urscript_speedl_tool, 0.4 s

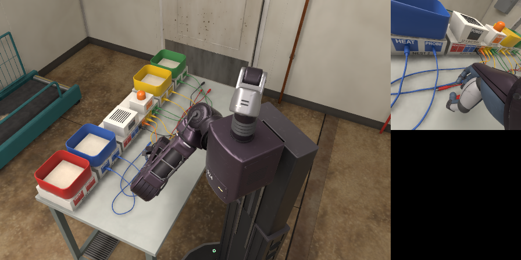R -175 1198 996, -23 96 -19, -35 10 93, 13, tips 14 22 91, 14 58 91, 5 36 62, -8 34 55, -18 33 50. Base. Camera 1262, 3 70 71, 100 -4 0

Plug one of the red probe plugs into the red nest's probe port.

speedl(in_tool([0.009, 0.034, 0.047, 0.18, 0.20, -0.91]), a=5)
rq_move(214)
set_thumb([0.000, 0.000, 0.000])
set_index([0.000, 0.000, 0.000])
set_middle([0.000, 0.000, 0.000])
set_ring([0.000, 0.000, 0.000])
set_little([0.000, 0.000, 0.000])
set_base([0.000, 0.000, 0.000])
